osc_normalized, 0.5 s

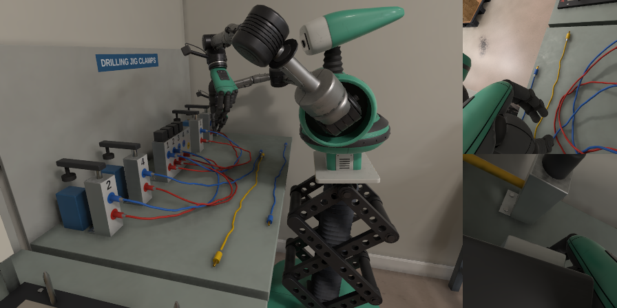R 578 -371 917, 13 35 -93, -24 -90 -37, 6, tips 11 41 123, 24 61 127, 4 62 127, -10 43 56, -22 42 50. L 403 140 1127, 23 -13 -96, 70 -67 26, 25, tips 15 -27 124, 23 -67 125, 7 -66 125, -10 -40 66, -21 -39 59. Base. Camera 137 973 1310, 23 -91 -35, -97 -25 0

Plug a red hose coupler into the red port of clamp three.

[0.015, -0.035, 0.000, -0.020, -0.128, 0.299, 0.99, 0.000, 0.000, 0.000, 0.000, -0.006, -0.005, 0.000, 0.000, 0.000, 0.000, 0.000, 0.000, 0.000, 0.000, 0.000, -0.002, -0.001, 0.001, 0.000, 0.000, 0.000, 0.48, 0.000, 0.000, 0.000, 0.000, 0.000, 0.000, 0.000, 0.000, 0.000, 0.000, 0.000, 0.000, 0.000, 0.000, 0.000, -0.001, 0.002, 0.002]
